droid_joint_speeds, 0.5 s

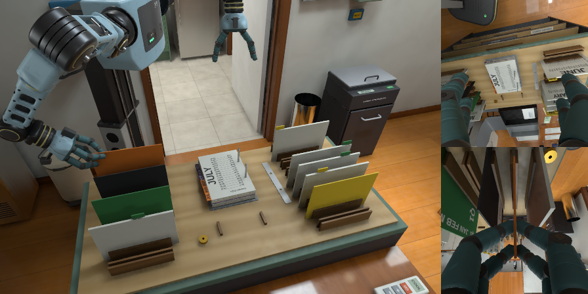R joints -38 118 -97 121 -111 -86 71, 61 -442 194, 64 30 -71, -41 91 1, 0, tips 19 -5 130, 19 7 130, -19 7 130, -19 -5 131. L joints 117 13 -100 95 -64 71 91, 418 -71 372, 5 -22 -97, 97 23 0, 112, tips 19 66 131, 19 -66 131, -19 -66 131, -19 66 131. Torso joints 843. Base. Camera 534 -999 768, -14 75 -65, 99 17 -2

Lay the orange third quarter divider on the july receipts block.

[0.05, 0.20, 0.29, -0.02, -0.12, -0.20, 0.79, 1.00, 0.000, 0.000, 0.002, 0.000, 0.000, 0.000, 0.000, 0.000, 0.000, 0.000, 0.000, 0.000, 0.00, 0.00, 0.00, 0.00, 0.00, 0.00, 0.00, 0.00, 0.000, 0.000, 0.000, 0.000, 0.000, 0.000, 0.000, 0.000, 0.000, 0.000, 0.000, 0.000, 0.000, 0.000, 0.000, 0.000]
